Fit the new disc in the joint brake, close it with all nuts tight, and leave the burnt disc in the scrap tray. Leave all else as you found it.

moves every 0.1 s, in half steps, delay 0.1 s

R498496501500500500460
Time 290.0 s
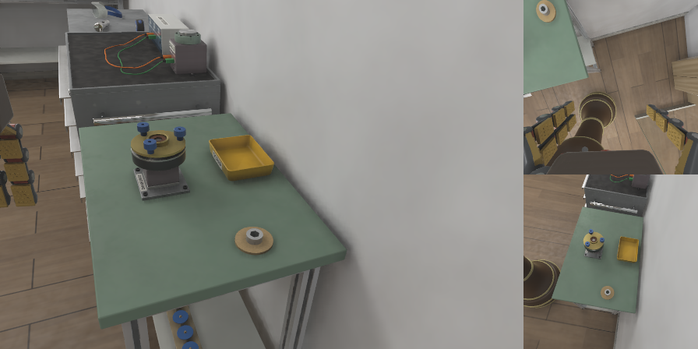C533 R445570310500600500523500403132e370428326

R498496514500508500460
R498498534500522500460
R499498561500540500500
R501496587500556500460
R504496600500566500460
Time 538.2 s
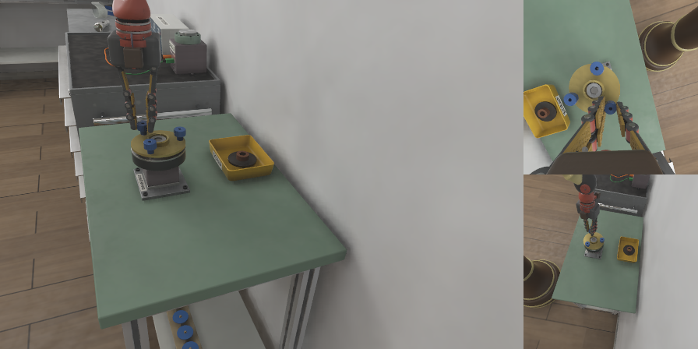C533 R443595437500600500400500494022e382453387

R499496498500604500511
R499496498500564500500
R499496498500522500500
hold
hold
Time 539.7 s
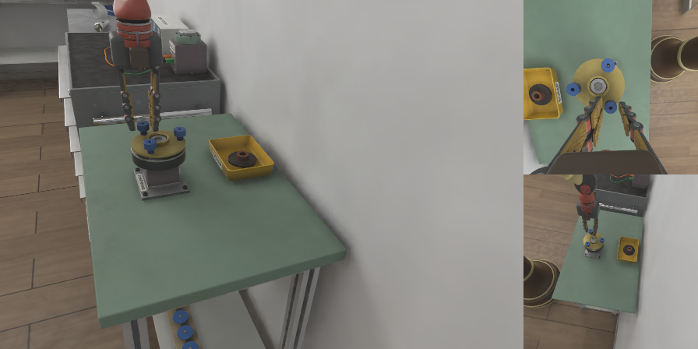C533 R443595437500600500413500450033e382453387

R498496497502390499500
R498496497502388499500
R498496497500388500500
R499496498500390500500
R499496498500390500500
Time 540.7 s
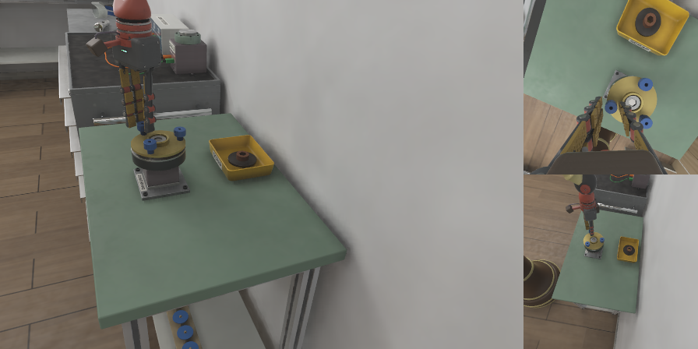C533 R443595437500600500586500448033e382453387

R499498498502390499500
R498496497502390499500
R498496497502390499500
R498496497499390498500
R499496498499390498500
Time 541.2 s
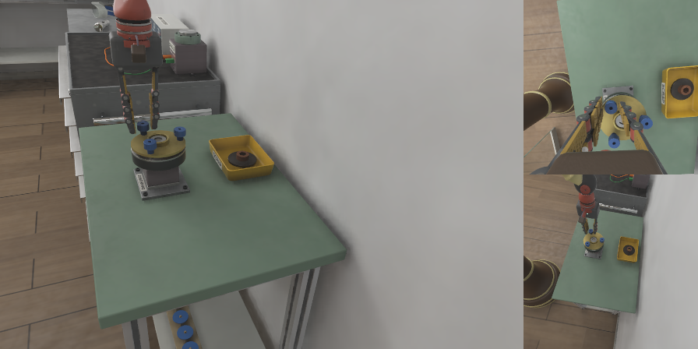C533 R443595437500600501592500538033e382453387

R499496498502396499500
R498496497502434499500
R498496497
R498496497500498500500
R499496498500500500467
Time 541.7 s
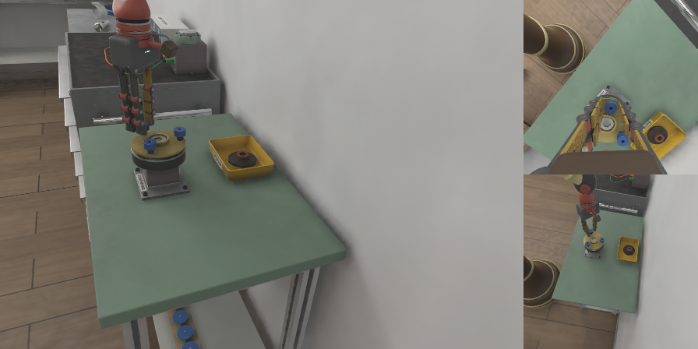C533 R443595437500600500536500593033e382453387

R499496498
hold
hold
hold
hold
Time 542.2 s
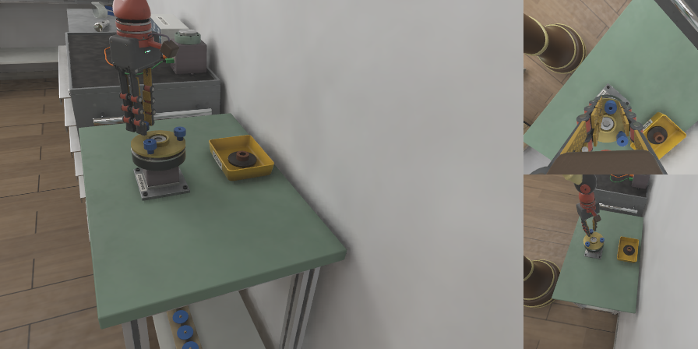C533 R443595437500600500536500593033e382453387

hold
hold
hold
hold
hold
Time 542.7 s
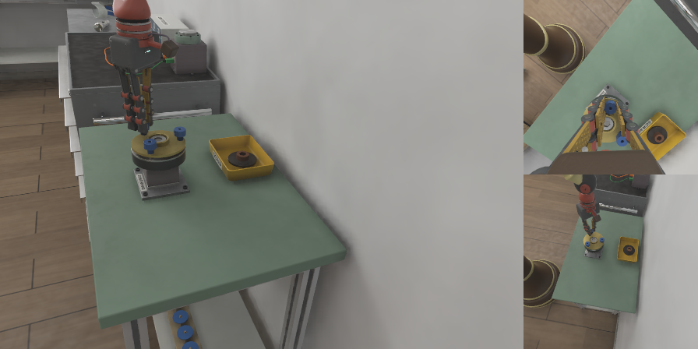C533 R443595437500600500536500593022e382453387

hold
R498496497500546500500
R498496497501594502500
R498496497500610503500
R498496497498610501500
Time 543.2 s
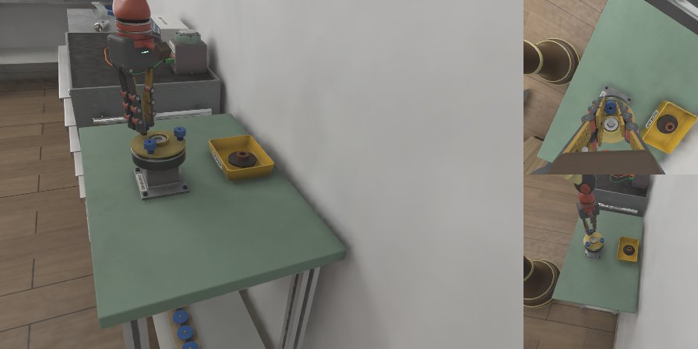C533 R443595437500600501565499576022e382453387

R496496495498610501500
R496496495500610500500
R496496495501612502500
R496496495501612502500
R496496498500610503500
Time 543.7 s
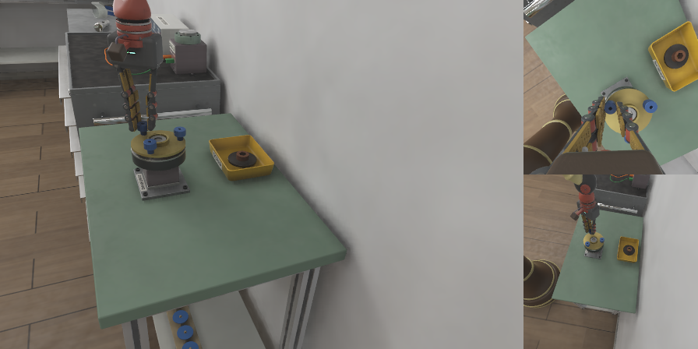C533 R443595437500600500599500483022e382453387

R496496498500610503500
R496496498501612502500
R496496498501612502500
R496496498501610502500
R496496498501610502500
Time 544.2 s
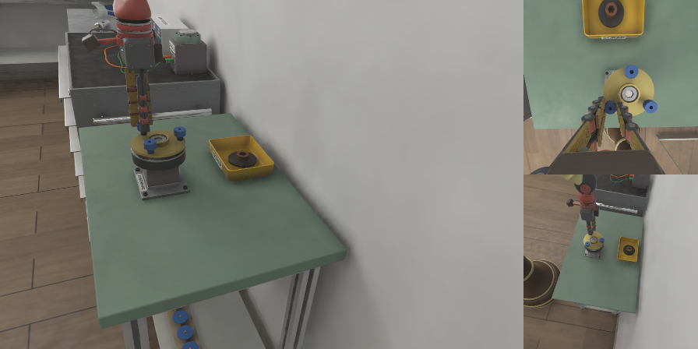C533 R443595437500600500535500406022e382453387

R496496498501610502500
R496496498501612502500
R496496498501612502500
R497496500500610500500
R497496500500610500500
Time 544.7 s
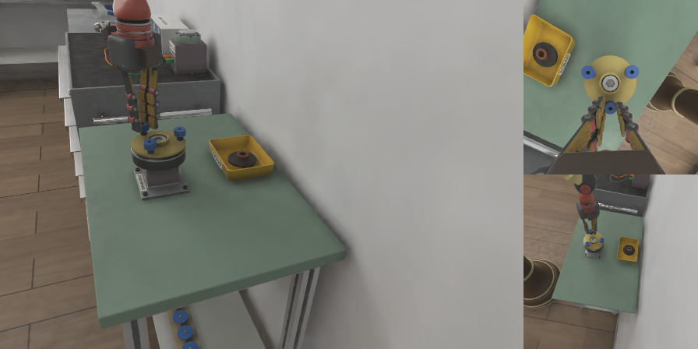C533 R443595437500600500437500422022e382453387

R497496500501612502500
R499496498501612502500
R499496498500610500500
R499496498500610500500
R499496498501604502511
